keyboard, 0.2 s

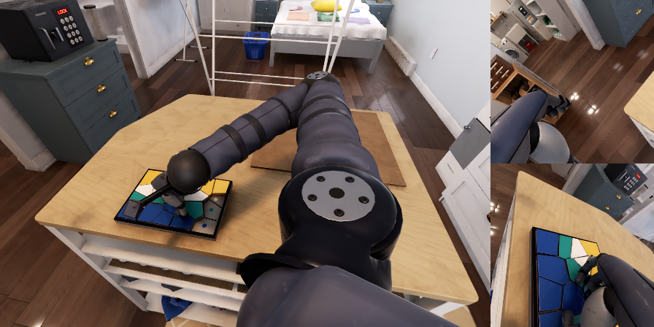R -180 477 333, 0 100 0, -71 0 70, 27, tips 16 18 107, 16 75 107, 6 45 63, -10 43 56, -22 42 51. L -486 264 196, -1 100 0, 88 1 -48, 96, tips 15 12 123, 21 -106 124, 4 -106 125, -13 -107 122, -28 -104 102. Base. Head -61 44. Camera 496, 0 70 72, 100 0 0

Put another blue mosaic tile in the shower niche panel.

R> r1 z2 index 1 0 0
